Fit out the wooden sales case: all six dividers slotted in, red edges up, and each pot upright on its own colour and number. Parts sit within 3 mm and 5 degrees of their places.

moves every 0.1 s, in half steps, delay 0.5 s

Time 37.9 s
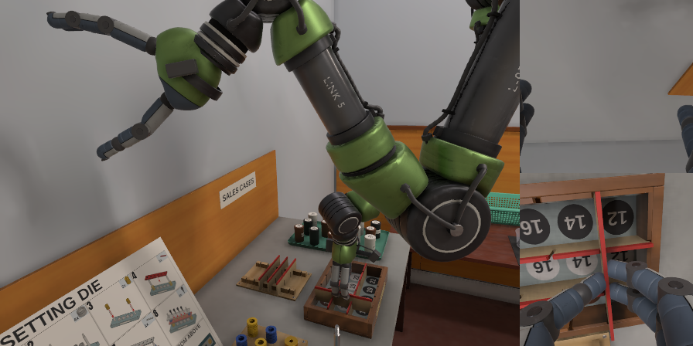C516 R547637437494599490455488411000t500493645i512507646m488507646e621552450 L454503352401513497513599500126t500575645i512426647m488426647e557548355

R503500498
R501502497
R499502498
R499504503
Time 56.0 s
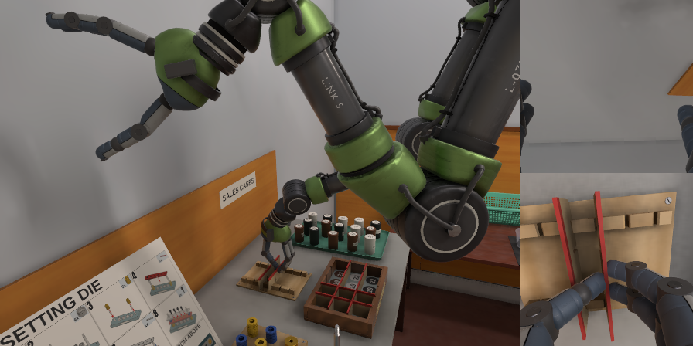C516 R509637476503600498589496455000t500492644i512507646m488507646e602547459 L454503352401513497513599500126t500575645i512426647m488426647e557548355

R583478471498574497500
R584492470498576497500
R584496470500576496500
R584500470500576496500
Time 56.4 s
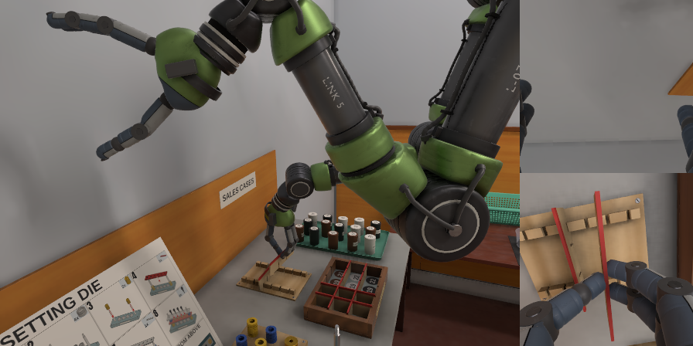C516 R514624474503600498580496440000t500492644i512507646m488507646e611550457 L454503352401513497513599500126t500575645i512426647m488426647e557548355

R583500471498576497500
R584500470498576497500
R584498470498576497500
R584500470498576497500
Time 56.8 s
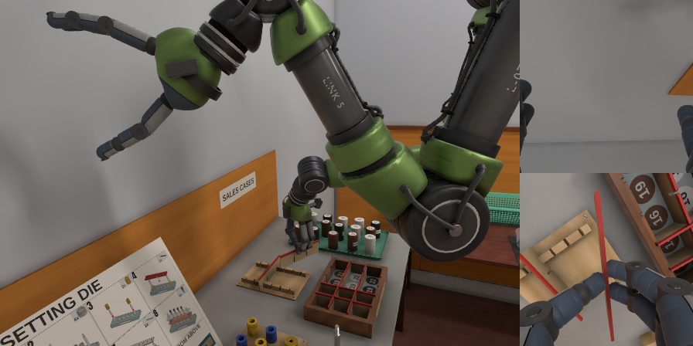C516 R528622469503600495549494413000t500492644i512507646m488507646e620552455 L454503352401513497513599500126t500575645i512426647m488426647e557548355

R584502470496576498500
R583510471496574498500
R571522476497564499500
R558536481497550499500
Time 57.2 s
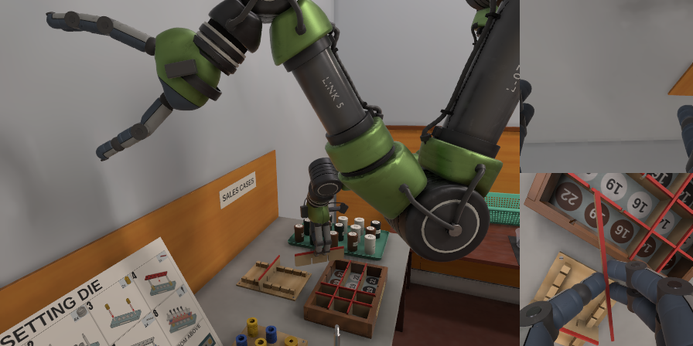C516 R541622464502600493509493401000t500492644i512507646m488507646e627553454 L454503352401513497513599500126t500575645i512426647m488426647e557548355

R537532488499532498500
hold
hold
hold
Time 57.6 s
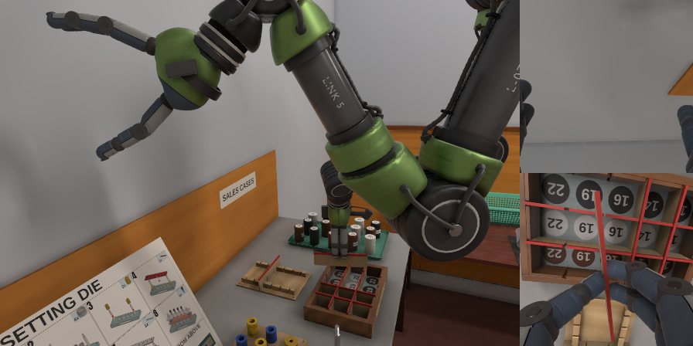C516 R553623459500600491468492406000t500492644i512507646m488507646e633554455 L454503352401513497513599500126t500575645i512426647m488426647e557548355

hold
hold
hold
hold
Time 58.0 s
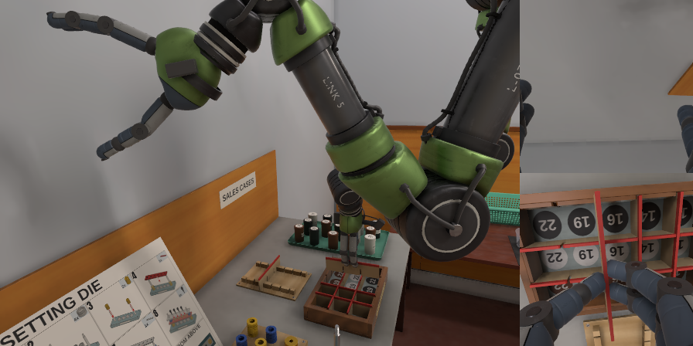C516 R558627458499600491455492411000t500492644i512507646m488507646e635554455 L454503352401513497513599500126t500575645i512426647m488426647e557548355

R500500500498500501500
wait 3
R500510500498500501500
R500518500497502502500
R501524502
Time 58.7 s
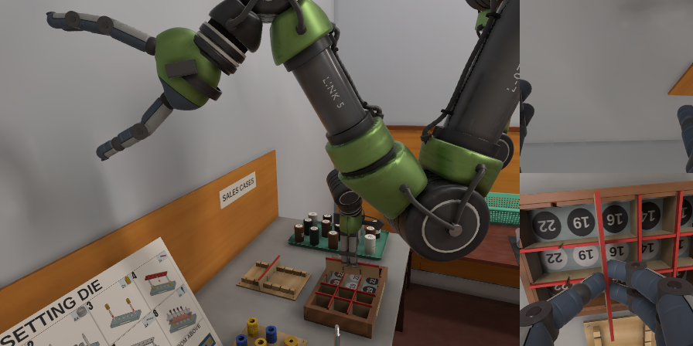C516 R558627458499600490455491411000t500492644i512507646m488507646e635554455 L454503352401513497513599500126t500575645i512426647m488426647e557548355

R503524501
R501518502499500503500
R501514502
R501510502
R503510501502500503500
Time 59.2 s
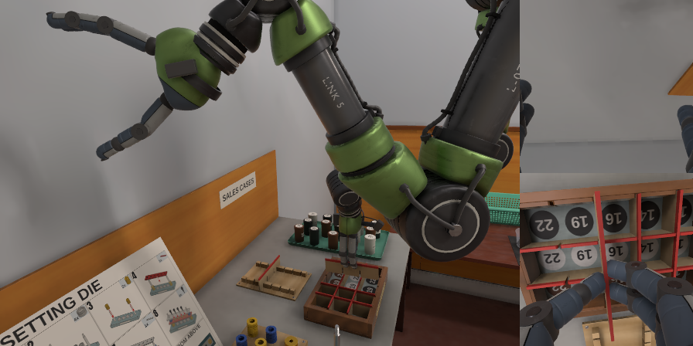C516 R557629458499599489455490411000t500492644i512507646m488507646e634554455 L454503352401513497513599500126t500575645i512426647m488426647e557548355

R503508498503500505500
R506508499504500507500
hold
hold
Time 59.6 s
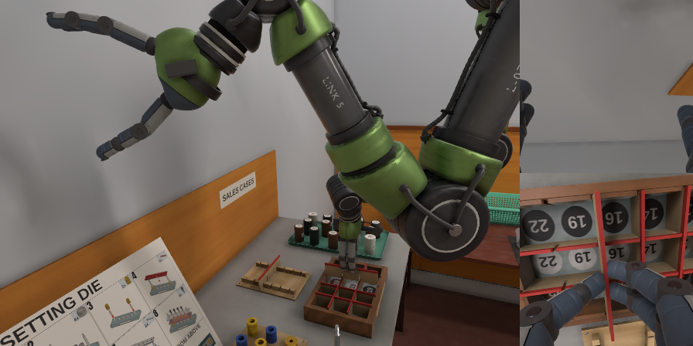C516 R557632458498599489455489411000t500492644i512507646m488507646e634554455 L454503352401513497513599500126t500575645i512426647m488426647e557548355

R503502498
hold
hold
hold
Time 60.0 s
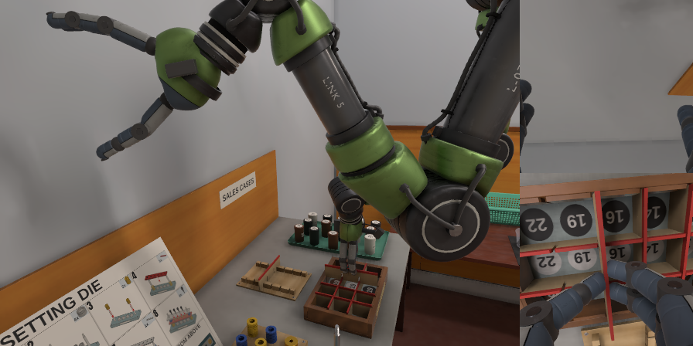C516 R557633458495599490455489411000t500492644i512507646m488507646e636554455 L454503352401513497513599500126t500575645i512426647m488426647e557548355

R503508501497500502500
R503514501496500505500
R503518501
R504518500t500513494i500488494
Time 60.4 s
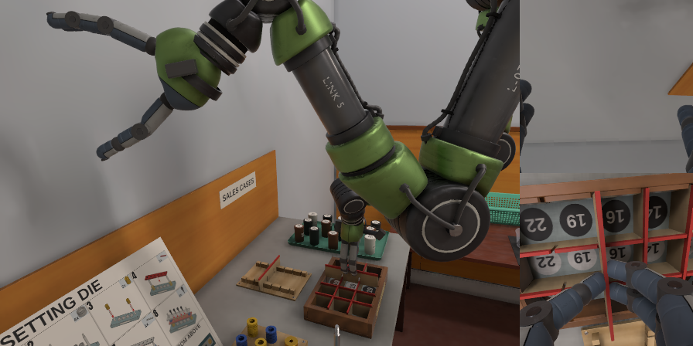C516 R557633458494599490455489411000t500492644i512507646m488507646e636554455 L454503352401513497513599500126t500575645i512426647m488426647e557548355

R503518501
R503516501
hold
hold
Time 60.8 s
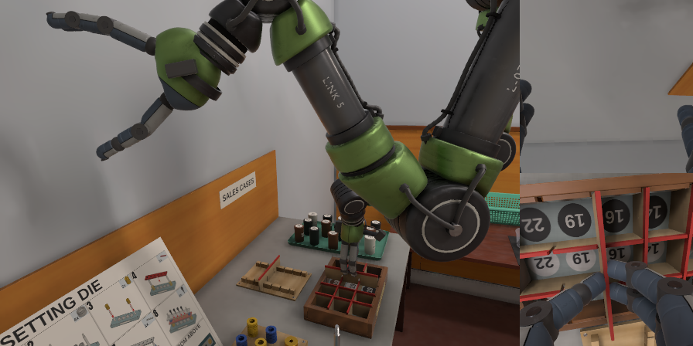C516 R557635458493599489455487411000t500492644i512507646m488507646e636554455 L454503352401513497513599500126t500575645i512426647m488426647e557548355

hold
hold
R503502501498500501500
R504496502497500502500
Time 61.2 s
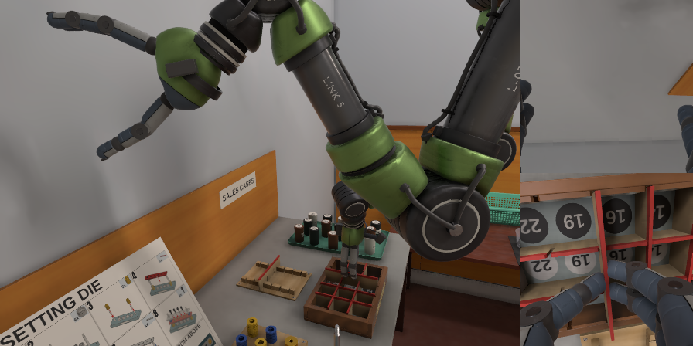C516 R557636458492599489455487412000t500493644i512507646m488507646e636554455 L454503352401513497513599500126t500575645i512426647m488426647e557548355

R505496502
R505498502497500502500
R504500500
R503500498
R501502497
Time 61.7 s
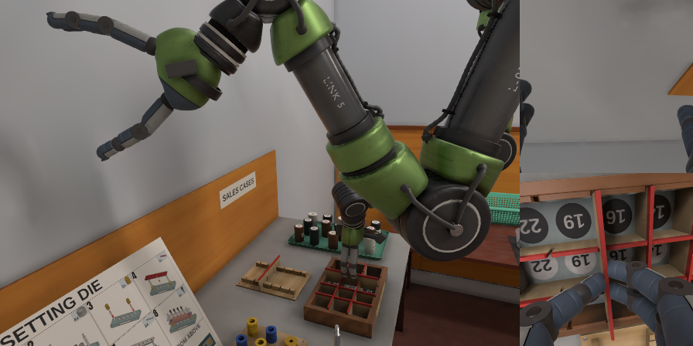C516 R557636458492599488455486412000t500493644i512507646m488507646e637554455 L454503352401513497513599500126t500575645i512426647m488426647e557548355

R499502498
R498504501
R501504502
R502504503
